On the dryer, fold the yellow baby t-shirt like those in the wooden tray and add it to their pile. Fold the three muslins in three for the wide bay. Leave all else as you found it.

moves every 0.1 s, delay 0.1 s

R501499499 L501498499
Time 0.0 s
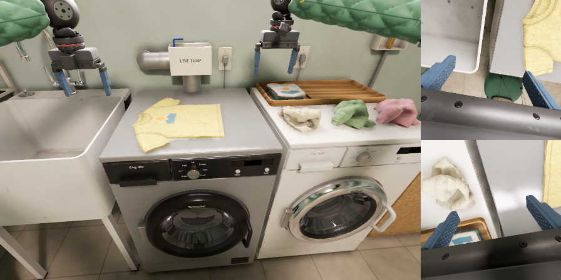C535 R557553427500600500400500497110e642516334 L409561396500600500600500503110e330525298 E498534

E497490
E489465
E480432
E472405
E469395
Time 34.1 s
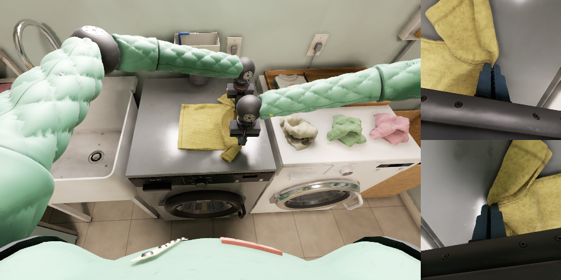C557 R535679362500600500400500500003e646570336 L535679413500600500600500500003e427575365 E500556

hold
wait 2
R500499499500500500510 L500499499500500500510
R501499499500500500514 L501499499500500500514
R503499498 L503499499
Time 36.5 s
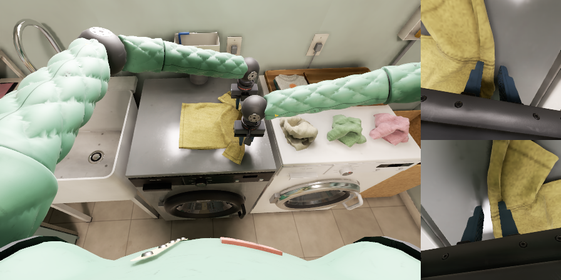C557 R539679362500600500400500501025e650570333 L540679413500600500600500499025e432576365 E500556

R513497499 L513496499
R512496499500500499503 L511495499500500500503
R511492499 L510491499
R511486499500500500504 L509485499500500499507
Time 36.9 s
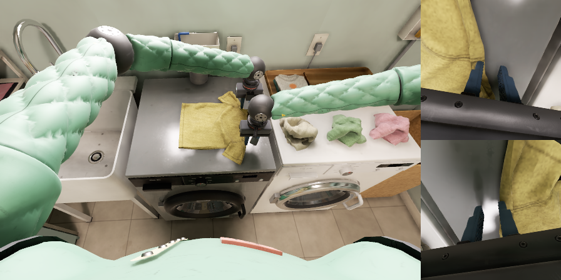C557 R545678362500600500400500501028e654567329 L545678413499600500600501500027e437575366 E500556

R511478499e511486492 L509477499
R511472499500499500503 L508472499500500500503
R508470499 L507470499e512490502
R506472499500501500500 L503472499500501500500e508489502
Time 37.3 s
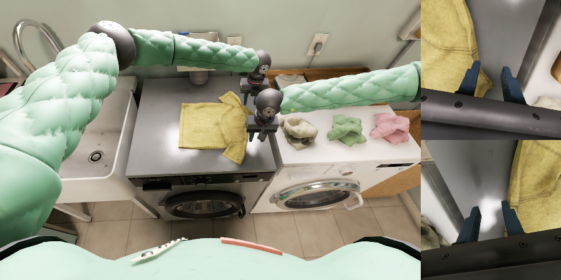C557 R550670362500600500400500500035e658562325 L549670413500600500600500499035e438572366 E500556

R502475500500507500500 L496475499500507500500
R500479503500513499500 L489479499500513500500
R498479506499516499500 L480479500500516500500
R498479509499517500500 L472478500500517500500
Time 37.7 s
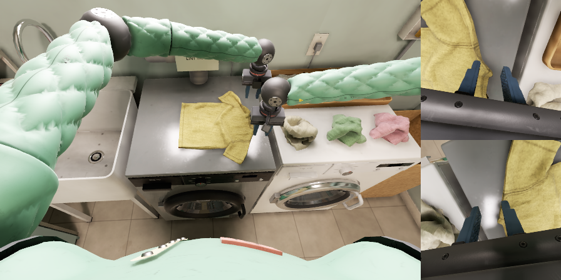C557 R551660363500600501400500509035e661558323 L548661413500600500600500490035e436566368 E500556

R499481511500517500500 L465480500500516500500e475491499
R500482513501517500500 L462482500500517500500e473492498
R500484514500517500500 L459483501500517500500e471492497
R499486515500517500500 L458486500500517500500e468495495
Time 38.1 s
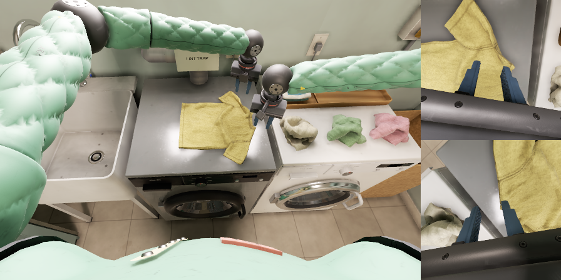C557 R552652368500600500407500537035e662555323 L533652414500600501593500463035e419559366 E500556

R499490516500517500500 L459490500500516500500e469497494
R499493517500516500500 L461493500499516500500e474500494
R497496520500516500500 L461496500499518500500e476502494
R494498522500517500500 L462498500500519500500e475502493
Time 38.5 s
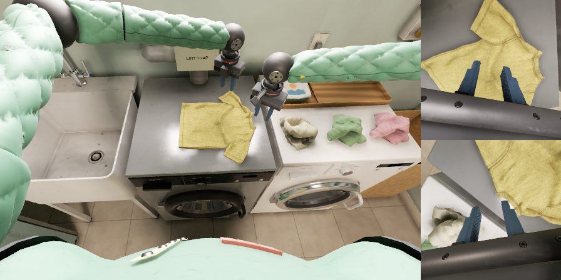C557 R552649375500600500418500558035e660554325 L517649415500600500582500442035e404556363 E500556

R491500525500517499500 L460501500500519500500e475503492
R489499529501516499503 L459500500500518501503e476502492
R485499533501516500500e475505523 L456500500500518501500e474502490
R483502534500517500500e473507524 L456502499500519500500e473505489
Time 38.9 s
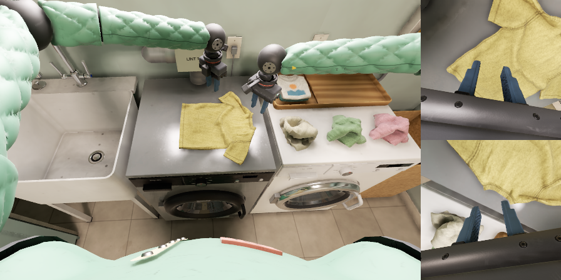C557 R549649387500600500435500576038e654556331 L501649415500600500563500422036e391555359 E500556

R480499537500517500500 L457499500500519500500e473502488
R480501537500516500500 L459501499500519500500e478504490
R480500536501516500500 L462500500500519500500e480504490
R481501535501516500500 L465501500500519500500e481503490
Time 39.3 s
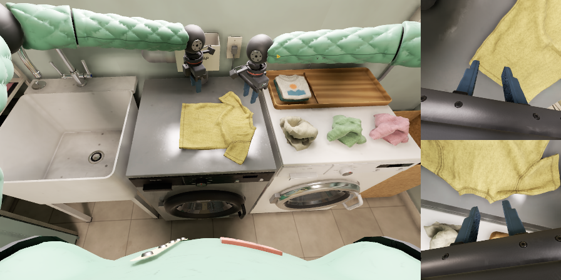C557 R542650401500600499452501588038e646556338 L486650415500600500542500409038e382554354 E500556

R481499533501516500500 L470500500500518500500
R482501529501516500500 L476501498500518500503
R484499526501517500500 L482499499500519500500
R487500520500516500503 L489499499500517500500
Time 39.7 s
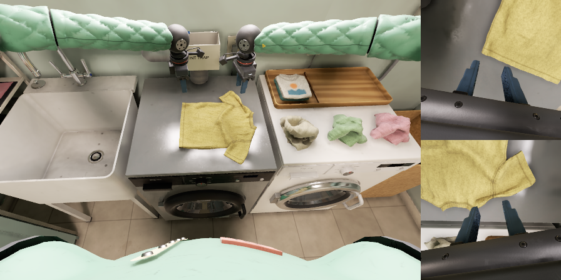C557 R534650417500600500477500597038e633558347 L472650416500600500513500401041e371553349 E500556

R491500515500517500500 L494499499500511501500
R494499509501515500500
R499499504501510500500
L501498499500500500500
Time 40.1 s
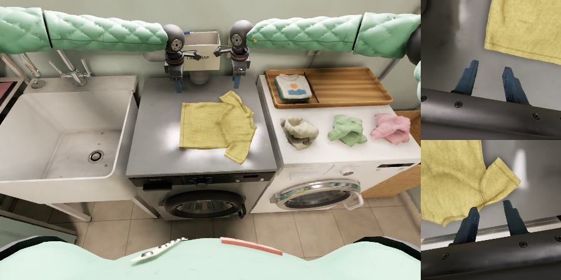C557 R530650422500600500499500600041e629560349 L470650416500600500500500400041e371553348 E500556

hold
R500498498
hold
hold
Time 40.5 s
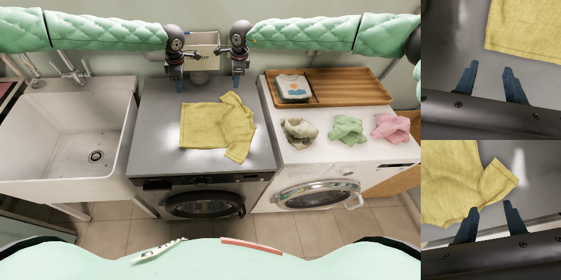C557 R530650423500600500501500600041e629560349 L470650416500600500500500400041e370553348 E500556

hold
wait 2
R501498499 L502498498
hold
hold
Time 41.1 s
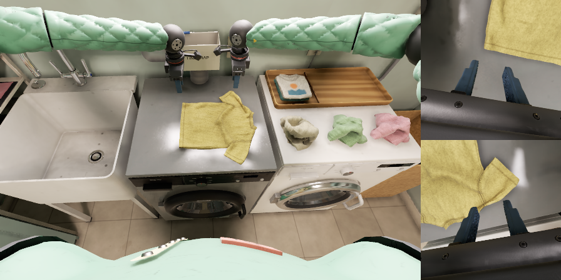C557 R531650423500600500501500600041e629560349 L471650416500600500500500400041e371553348 E500556

R501499499
hold
L500499499
R500501500 L501501499
R499505502 L501505499500500500497
R499510505 L502510499e511510506
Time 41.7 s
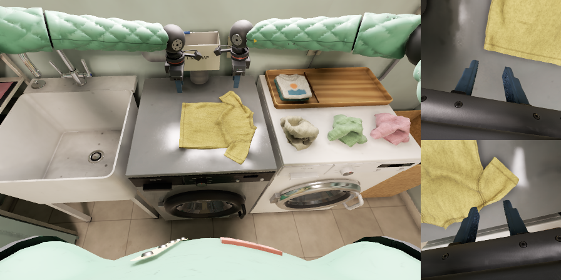C557 R531651423500600500501500600041e629560350 L471651416500600500500500400041e371554349 E500556

R498515508 L503515499e513512507
R498519511 L504519499e512514506
R498523512 L504524499e514518507
R498523513 L504523500e513518506
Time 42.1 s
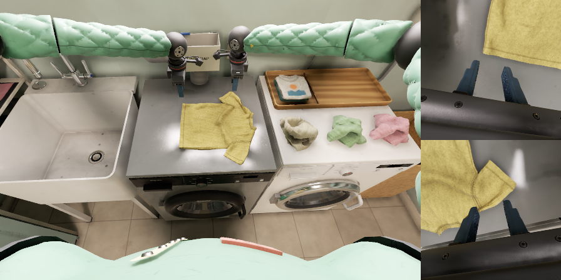C557 R530659427500600500501500600041e624565351 L472659416500600500500500400038e374558350 E500556

R497523512 L505523499e515517507
R498523510 L504523498
R499521508 L503521499501500500497
R499518506 L502518499
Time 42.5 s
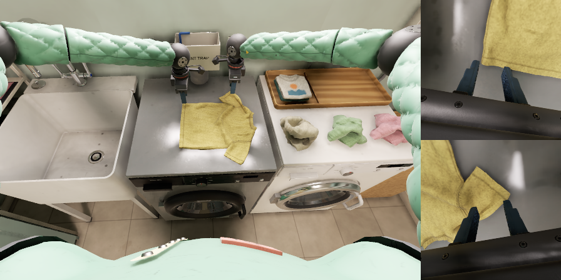C557 R529668432500600500501500600041e620570353 L473668416500600500500500400038e376562351 E500556

R500516504 L502516499500500500500
R500512502 L502513499
R500510500 L501510499
R500508499 L500508498
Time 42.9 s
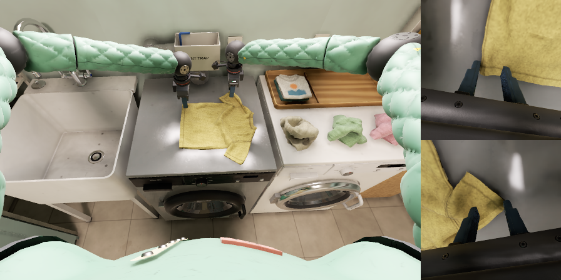C557 R529676434500600500501500600041e617574353 L474676416500600500500500400035e378567351 E500556

R500508498 L500508498
R500507499 L500507499
R500506499 L500506499
R500504499 L500503500
